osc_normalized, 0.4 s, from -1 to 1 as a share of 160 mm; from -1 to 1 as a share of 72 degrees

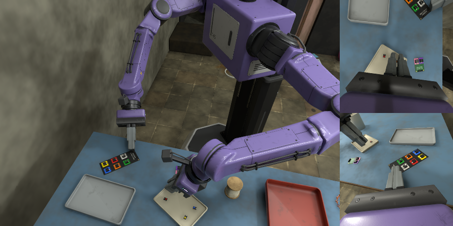R 570 263 19, 24 84 -48, 96 -27 0, 0. L 495 450 33, 38 -34 -86, -67 -74 0, 9. Camera 626 795 675, -24 -68 -69, -94 33 1

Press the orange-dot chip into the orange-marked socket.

[0.000, 0.000, 0.000, 0.000, 0.000, 0.000, 1.00, 0.095, -0.087, 0.060, 0.000, 0.001, 0.197, 1.00]
